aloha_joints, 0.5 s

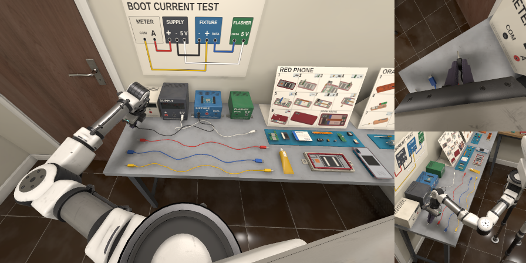R joints -59 83 86 99 -57 -98 -94, 806 168 71, 24 37 -90, 84 -54 0, 11. Torso joints 627. Camera 246 -18 595, 64 -15 -76, -24 -97 0
[-1.027, 1.441, 1.500, 1.732, -0.993, -1.709, -1.646, 0.10, 0.627]

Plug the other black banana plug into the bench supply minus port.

[-1.063, 1.441, 1.509, 1.914, -1.018, -1.615, -1.423, 0.00, 0.627]
